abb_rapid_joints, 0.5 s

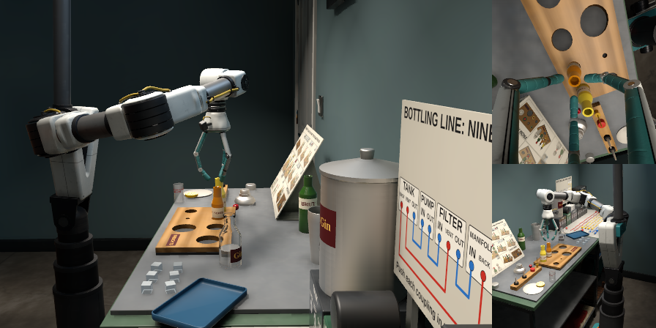R joints 107 36 -86 97 -78 99 116, 498 -73 169, -1 2 -100, -61 79 3, 40, tips 0 -26 199, 23 14 200, -23 13 199. Torso joints 287. Base. Camera 616 -1453 481, -2 98 -19, 100 2 -2
MoveAbsJ [106.7,35.9,-85.6,97.5,-78.1,99.2,115.5], vmax, fine, tool0;
g_MoveTo 40.3;
Set_thumb [0.0,-26.5,199.2];
Set_index [22.8,13.7,199.7];
Set_middle [-23.0,13.4,199.3];
Set_torso [287.3];
Set_base [0.0,0.0,0.0];

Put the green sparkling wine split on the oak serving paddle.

MoveAbsJ [107.4,33.7,-85.6,86.7,-80.6,100.8,102.5], vmax, fine, tool0;
g_MoveTo 47.6;
Set_thumb [0.0,-30.5,199.2];
Set_index [26.8,15.7,199.7];
Set_middle [-26.0,15.4,199.3];
